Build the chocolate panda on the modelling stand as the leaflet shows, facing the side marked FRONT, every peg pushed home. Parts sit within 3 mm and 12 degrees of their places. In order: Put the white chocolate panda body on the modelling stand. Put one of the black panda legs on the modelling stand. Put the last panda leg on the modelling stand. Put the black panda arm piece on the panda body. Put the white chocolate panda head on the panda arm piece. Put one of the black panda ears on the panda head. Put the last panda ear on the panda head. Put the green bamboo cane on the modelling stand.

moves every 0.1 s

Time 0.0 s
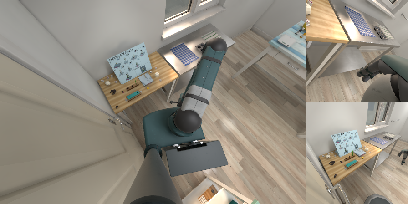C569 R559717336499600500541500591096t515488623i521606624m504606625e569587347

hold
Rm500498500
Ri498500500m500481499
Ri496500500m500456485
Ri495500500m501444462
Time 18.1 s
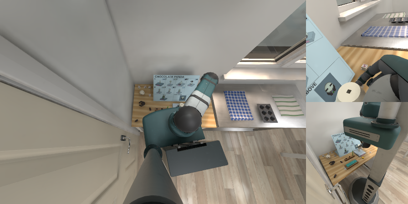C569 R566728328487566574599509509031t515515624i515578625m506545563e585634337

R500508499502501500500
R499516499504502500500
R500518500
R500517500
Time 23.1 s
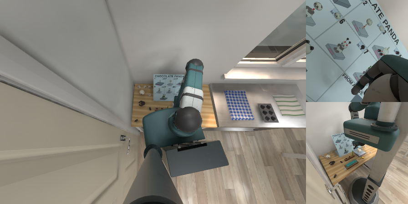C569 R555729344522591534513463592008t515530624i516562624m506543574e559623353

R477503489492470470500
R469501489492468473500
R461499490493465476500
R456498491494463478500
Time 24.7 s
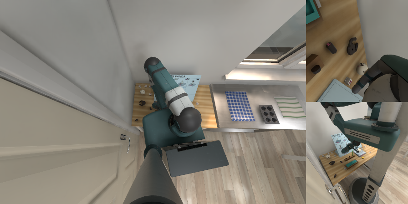C569 R512727335530569565405518526011t515529624i516565625m506543574e498615349

B500500554
R499500499 B500500562
B500500564
B500500560
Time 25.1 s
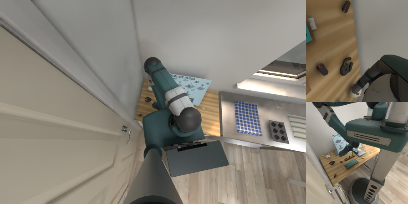C569 R512727335530569565405518525011t515529624i516565625m506543574e496615348

B500500549
B500500534
B500500516
R501500501
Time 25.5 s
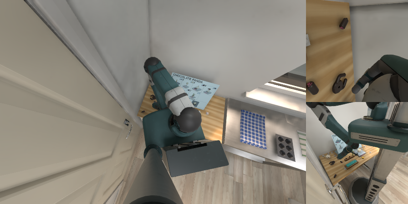C569 R512727335530569565405518526011t515529624i516565625m506543574e498615349

hold
hold
hold
R497516494500498500500t500498500i500501500
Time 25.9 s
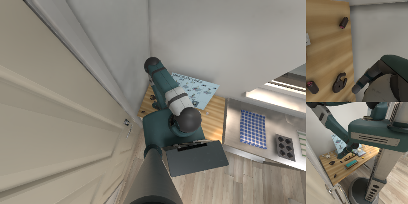C569 R512727335531569565405518526011t515529624i516565625m506543574e498615349

R496532490500497500500
R499536497500499500500
R502530506500503500500
R503517507
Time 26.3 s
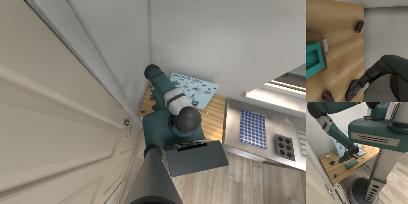C569 R512741335530569566405517525013t515527624i516566625m506543574e498628347

hold
hold
R499500499
R500502500
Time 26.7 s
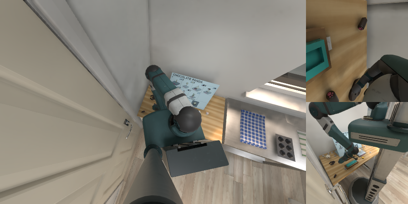C569 R512742335530569565405517526013t515527624i516566625m506543574e499629347

R502510501500501500500
R504517502500502500500
R504518503500503500500
R504515503
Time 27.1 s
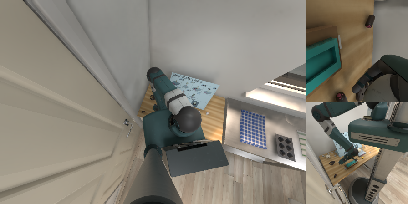C569 R513748336532569565406517528013t515527624i516566625m506543574e501634347

R503512503500502500500
R502508503500502500500
R501504502
hold
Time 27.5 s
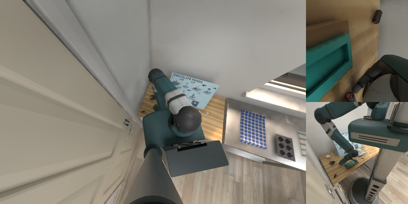C569 R514752337533569564406517530013t515527624i516566625m506543574e503636347

R501501500i499501501
hold
Rt500504501i500497501
Rt500504500i500495500
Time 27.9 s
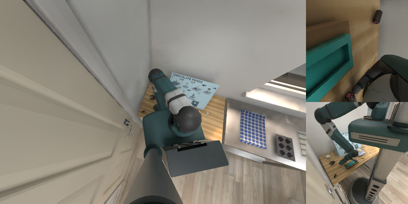C569 R514752337533569564406517530011t515528625i515565626m506543574e503636347

R500501501t500505500i501494500
Rt500505500i501493500
Ri501494500
Rt500501500i501497499
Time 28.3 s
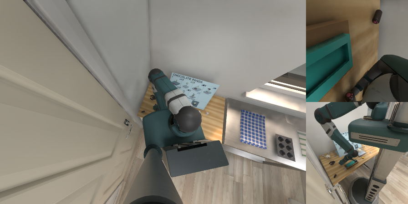C569 R514752337533569564406517530006t515531625i515561627m506543574e503636347

Rt500504498i501493497m500500498
Rm500500497
R501500500498501500500t501508498i501492498
R500500501493506503500i501494499m500500497
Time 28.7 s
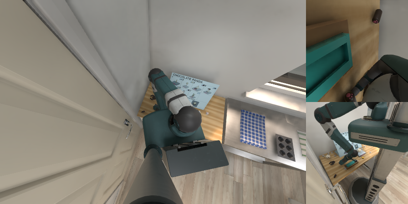C569 R514752337533570563406517531006t515531624i516560625m506543571e503636347

R500500503487511505500t501507499m500500497
R500500504484514506500t501506499i501496499m500500497
R500500504484515506500i501495499
R500501503486516507500t501507499
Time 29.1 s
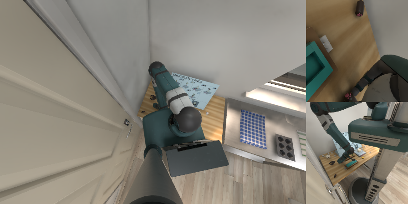C569 R514751338537585537413517546006t515531625i516559626m506543568e504625350

R501501503487518507500t500508498i501495499m500501499
R502501503488519507500m500501498
R502502503489519507500
R502502503491519508500
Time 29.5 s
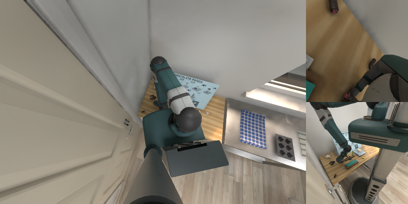C569 R514751338533593513427517566006t515531625i516559626m506545566e507617352

R502502503492520508500
R503502503492520508500
R503502503493520508500
R503502502494520508500
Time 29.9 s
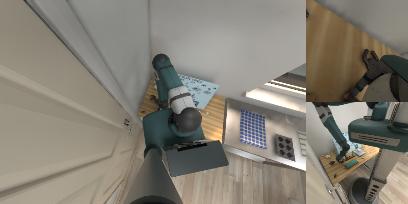C569 R514751338524597496444517581006t515531625i516558626m506545566e510614354

R504502502495520508500
R504502502496521508500
R503502502496521509500
R503502501497521509500t502508498i500496499
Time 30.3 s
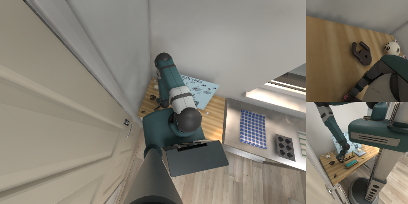C569 R514751338507599484472517594006t514531625i516558626m506544566e513613355

R504502501498521509500
R504502501498520509500
R503502500499520509500
R503502500500520510500
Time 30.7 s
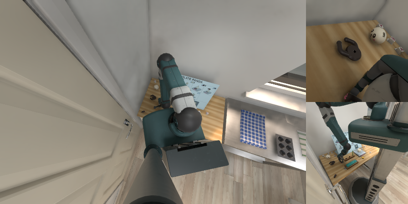C569 R515751338488598483499517599006t515531625i516559626m506544566e517615355

R503502499500520510500
R503502499501520510500
R503502498501520511500
R503502498502520511500
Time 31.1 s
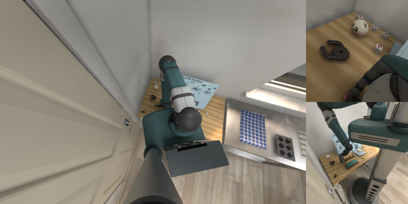C569 R515751338471595490522517596006t515531625i516559626m506544566e519619355

R503503498503517510500
R502502499501507504500
R500502500499496497500
R499502501498491494500
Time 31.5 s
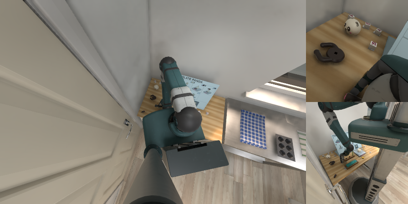C569 R515751338465593495531517593006t516531625i516558626m506544566e520621355

R499501501498490494500
R499501500499494496500
hold
hold
Rt500504499i500498499
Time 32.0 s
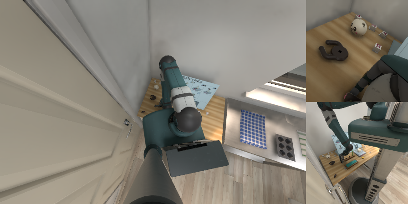C569 R515751338470595490524517596006t516531625i516559626m506544566e520619356

Rt500499500i500499500
Rt500498500i500502500
Rt500496500i499504500
Rt500495500i499509500m500500502
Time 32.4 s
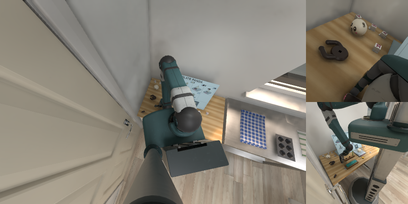C569 R515751338470595490524517596009t516528625i516559625m506544566e520619356

Rt499496499i499510500m500498504
Rt499500499i499511500m500499504
Ri499510501m500499504
Rt500502500i499509501
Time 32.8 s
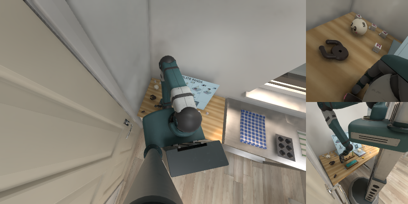C569 R515752338470595490524517596013t515526624i516565624m506543571e520619356

R500501501m500500502
R503496501m500500502
R507487500500502500500t500501500
R511481499500505500500i500500501m500501502
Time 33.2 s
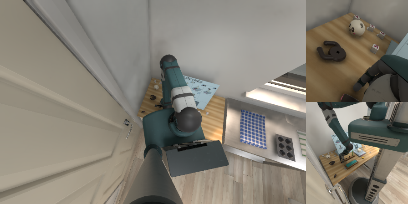C569 R517749338471595491525517595016t515527624i515572625m507543573e522617356

R513479496500506500500i500495500
R510484496500504500500
R505492498
Ri500498500
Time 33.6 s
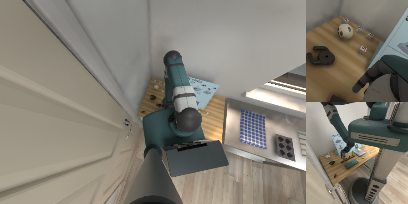C569 R520742337470595492530517594014t515527624i515568625m507544574e526612357

hold
hold
R497500502494486493500i500499500
R493500503488471486500
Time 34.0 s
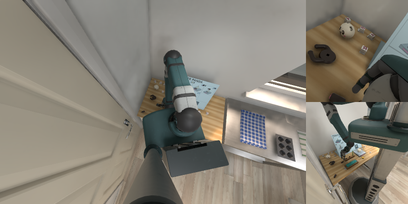C569 R520743337475596487524519595013t515527624i515567626m507544574e525609357

R492499503486464484500
R492498502486462485500
R492498502485462487500
R493499501485462489500
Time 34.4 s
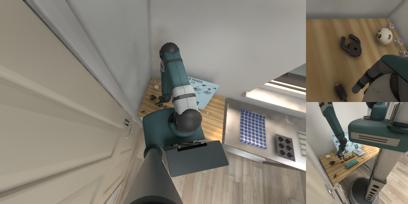C569 R519742337511592463478538590013t515527624i515566626m507544574e519598355

R493499501484461490500
R493499500484461492500
R493499500483462494500
R494499500482462495500
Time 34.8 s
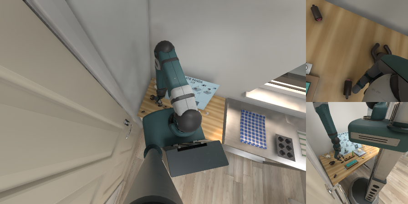C569 R517742337545579459441561553013t515527624i515566626m507544574e511594353

R495499500482462497500
R496500500482463499500
R497501500481463501500
R497502499480463503500
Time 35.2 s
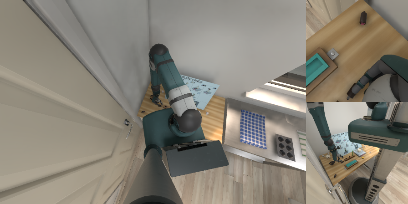C569 R516741337567569471428569495013t515527624i515566626m507544574e505598351

R497503500480464505500
R497504499480464507500
R497505499480464509500
R497506499479466510500
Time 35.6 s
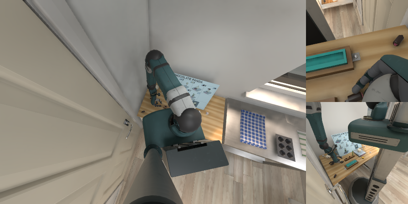C569 R515743337571570490440552439013t515527624i515566626m507544574e500606350

R497508499478466512500
R496510500479469513500
R495513500485478510500
R496514500491488506500
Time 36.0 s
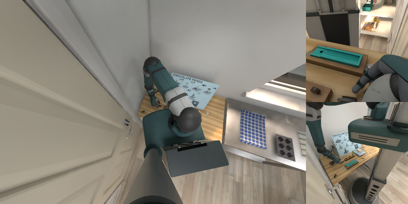C569 R513747338561579497468521408013t515527624i515566626m507544574e497616348

R499513499
R503510499
R503506500
hold
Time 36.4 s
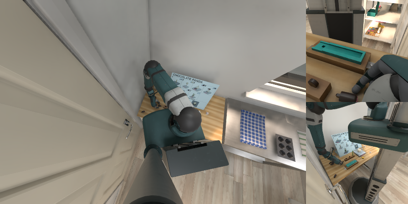C569 R513752337559581496471517406012t515527624i515566625m507544574e498621348

hold
Rt500504500i500495500
R500501500
Rt500504500i500495500
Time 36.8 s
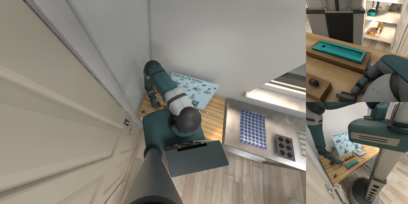C569 R513752337559581496471517406007t515530624i515562625m507544574e498621348

Rt500504500i501495500
Rt500499500i500498500
Rt500503499i501496499m500500499
Rt500507498i501493497m500500497
Rt500507498i500495498
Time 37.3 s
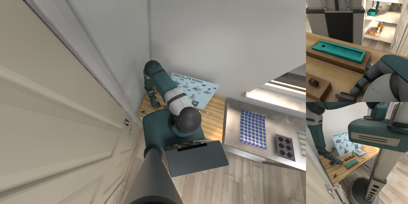C569 R513752337559581497471517406006t516531624i516559625m507544573e498621348

Rt500505499i500497499m500500497
R500497500m500500497
R500493500m500500497
R500490500t500504499m500500497
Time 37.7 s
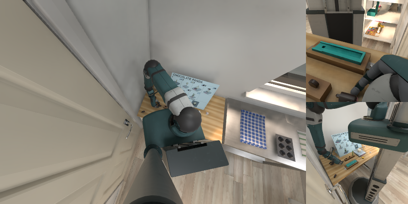C569 R513750337559581497471517406006t515531624i516560625m507544570e498619348

R501486500501502499500
R509477500504511495500
R518469501508522490500
R525468501511531486500
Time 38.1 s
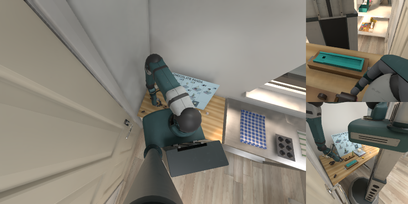C569 R517741337564576492457526413006t515531624i516560625m507544568e502609351

R528472500512536484500
R529477501512538484500t501506499i501495499m500500499
R528481502513539485500i501494498m500500498
R527485503515538487500t501507498i501493498
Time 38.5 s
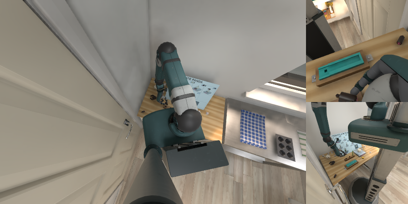C569 R530730337569565467428553455005t515532624i516560625m507544567e518596354

R526488505517538488500t501508498m500500497
R525490506519537490500
R523493506521536491500i501493498m500500497
R522496507524535493500t500503499i501497499m500501498
